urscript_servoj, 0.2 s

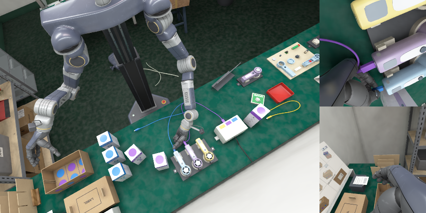R joints 93 39 -60 118 11 -84 90, 424 -518 393, 71 -2 -71, -3 -100 0, 93, tips 15 -7 124, 21 101 125, 3 100 125, -13 101 122, -27 98 106. L joints 33 30 -71 46 87 -37 93, 549 45 39, 43 -90 -12, -3 -15 99, 0, tips 15 -37 125, 17 -54 126, 5 -41 111, -10 -43 56, -22 -42 50. Torso joints 746. Base. Camera 766 -14 1111, -44 7 -90, 39 91 -12
servoj([1.6303, 0.6722, -1.0546, 2.0666, 0.1966, -1.4648, 1.5726]) # right
rq_move(9) # right
set_thumb([0.015, -0.007, 0.124]) # right
set_index([0.021, 0.101, 0.125]) # right
set_middle([0.003, 0.100, 0.125]) # right
set_ring([-0.013, 0.101, 0.122]) # right
set_little([-0.027, 0.098, 0.106]) # right
servoj([0.5711, 0.5237, -1.2370, 0.8086, 1.5151, -0.6391, 1.6241]) # left
rq_move(255) # left
set_thumb([0.015, -0.037, 0.125]) # left
set_index([0.017, -0.054, 0.126]) # left
set_middle([0.005, -0.041, 0.111]) # left
set_ring([-0.010, -0.043, 0.056]) # left
set_little([-0.022, -0.042, 0.050]) # left
set_torso([0.746])
set_base([0.000, 0.000, 0.0000])

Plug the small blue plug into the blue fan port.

servoj([1.6248, 0.6748, -1.0547, 2.0619, 0.1945, -1.4646, 1.5757]) # right
rq_move(8) # right
set_middle([0.004, 0.101, 0.125]) # right
set_little([-0.028, 0.101, 0.104]) # right
servoj([0.5461, 0.5385, -1.2168, 0.7838, 1.5415, -0.6324, 1.6016]) # left
rq_move(254) # left
set_thumb([0.021, -0.055, 0.118]) # left
set_index([0.020, -0.036, 0.119]) # left
set_middle([0.005, -0.042, 0.112]) # left
set_ring([-0.010, -0.042, 0.056]) # left
set_little([-0.021, -0.041, 0.051]) # left
set_base([0.000, 0.000, 0.0001])
